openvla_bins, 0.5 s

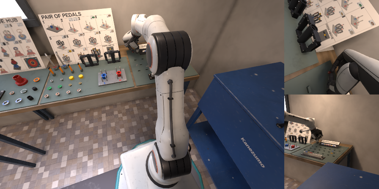R -61 -328 901, 23 39 89, -69 -58 43, 0, tips 24 54 155, 26 78 156, 9 62 96, -14 59 86, -30 56 77. Base. Camera 510, -1 -62 -78

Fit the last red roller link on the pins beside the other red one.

137 145 105 129 137 140 0 128 128 128 128 128 128 128 128 128 128 128 128 128 128 128 128 128 128
